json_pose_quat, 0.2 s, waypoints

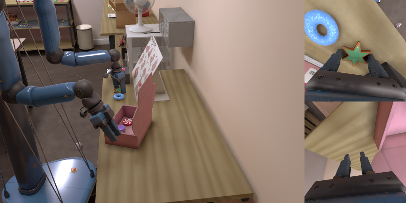R 507 -270 888, 49 -7 -87, 15 99 0, 30. L 379 351 773, 7 7 -100, -69 72 0, 73. Base. Camera 774 -1165 1569, -11 86 -50, 99 12 -1
{"right": {"position": [0.507, -0.270, 0.888], "rotation": [0.258, 0.074, 0.963, -0.019], "gripper": 0.030}, "left": {"position": [0.379, 0.351, 0.773], "rotation": [0.046, -0.374, 0.926, 0.018], "gripper": 0.073}, "base": [0.000, 0.000, 0.000]}

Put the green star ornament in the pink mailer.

{"right": {"position": [0.508, -0.269, 0.888]}, "left": {"position": [0.380, 0.351, 0.772], "rotation": [0.046, -0.374, 0.926, 0.019], "gripper": 0.070}}
